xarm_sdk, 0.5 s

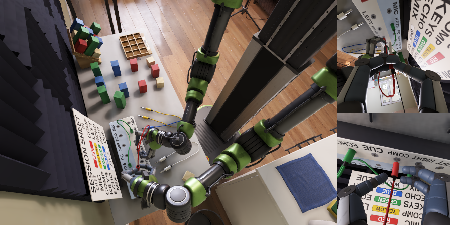R 592 -70 861, 62 -23 -75, 9 97 -23, 25, tips 0 -20 129, 12 25 132, -12 19 131. L 649 28 998, -10 -66 -75, 84 -47 29, 0, tips 0 7 126, 12 2 128, -12 -14 132. Base. Camera 679 176 1747, -32 -32 -89, -80 60 7
right.set_servo_cartesian([591.7, -70.3, 860.8, -163.0, 38.8, -174.6])
right.set_gripper_position(169)
right.move_thumb(0.0, -20.3, 129.2)
right.move_index(11.5, 24.8, 131.6)
right.move_middle(-11.5, 19.1, 131.1)
left.set_servo_cartesian([648.8, 27.6, 997.5, 158.6, 36.7, 47.7])
left.set_gripper_position(0)
left.move_thumb(0.0, 7.0, 126.4)
left.move_index(11.5, 2.1, 128.0)
left.move_middle(-11.5, -13.9, 132.2)
base.move(0.0, 0.0, 0.0)

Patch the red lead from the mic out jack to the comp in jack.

right.set_servo_cartesian([592.0, -70.6, 862.7, -162.9, 38.7, -174.5])
right.set_gripper_position(78)
right.move_thumb(0.0, -13.8, 129.2)
right.move_index(11.5, 15.7, 130.5)
right.move_middle(-11.5, 12.1, 130.2)
left.set_servo_cartesian([648.9, 27.3, 997.4, 158.6, 36.7, 47.7])
left.move_thumb(0.0, -0.3, 121.9)
left.move_index(11.5, 5.9, 125.8)
left.move_middle(-11.5, -2.7, 126.6)
base.move(-0.1, 0.1, 0.0)
